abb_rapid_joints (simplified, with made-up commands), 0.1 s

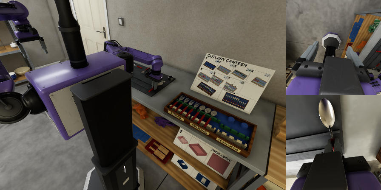R joints 90 17 -75 137 130 -96 -37, 52 -522 893, 0 0 -100, -100 -2 0, 11. L joints 146 2 41 71 8 -101 69, 523 38 1182, 0 0 -100, 0 -100 0, 94. Torso joints 758. Base. Camera -465 210 1486, 52 -60 -60, -74 -67 3
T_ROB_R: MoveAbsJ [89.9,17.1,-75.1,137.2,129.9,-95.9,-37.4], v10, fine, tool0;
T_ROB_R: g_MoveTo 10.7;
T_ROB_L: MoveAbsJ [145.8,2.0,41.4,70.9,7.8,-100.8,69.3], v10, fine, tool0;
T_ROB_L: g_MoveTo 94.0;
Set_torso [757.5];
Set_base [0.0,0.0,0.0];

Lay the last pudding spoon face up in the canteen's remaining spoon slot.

T_ROB_R: MoveAbsJ [91.5,17.9,-80.6,138.3,126.6,-99.1,-37.2], v300, fine, tool0;
T_ROB_R: g_MoveTo 0.0;
Set_base [-0.2,0.0,0.0];
